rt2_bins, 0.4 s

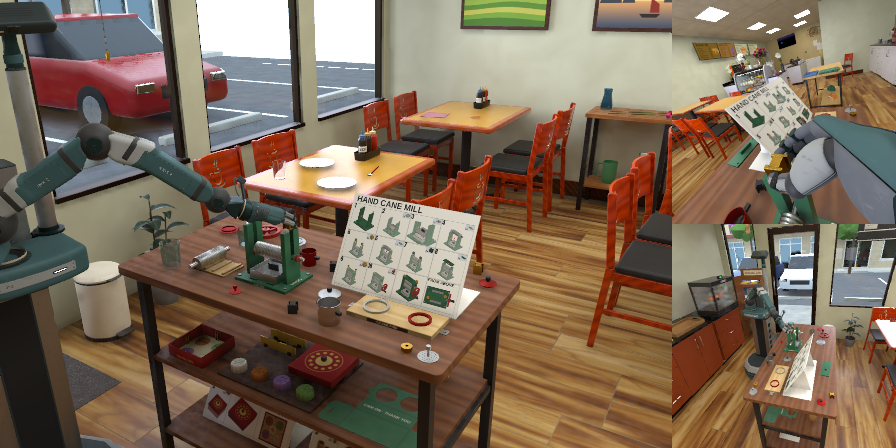R 429 697 215, -17 81 -56, 98 20 -2, 21, tips 14 30 124, 23 66 125, 6 66 124. Base. Camera 1746 -457 878, -65 67 -36, 73 69 -2

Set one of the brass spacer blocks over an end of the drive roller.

0 128 128 122 128 128 128 238 128 128 128 128 128 128 128 128 128 128 128 128
